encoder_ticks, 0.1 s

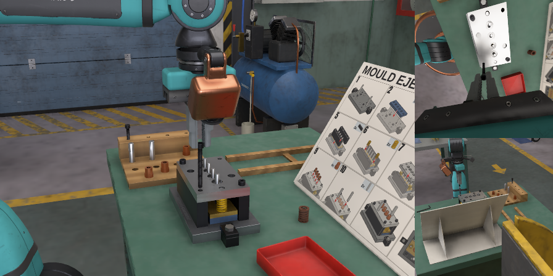R joints 13 -30 122 0 88 76, 348 -68 179, 0 0 -100, 100 2 0, 11. Camera 171 -744 431, 26 91 -34, 96 -27 -1
2197,1710,3435,2046,3045,2909,11

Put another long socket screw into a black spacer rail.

2196,1710,3443,2045,3037,2910,0
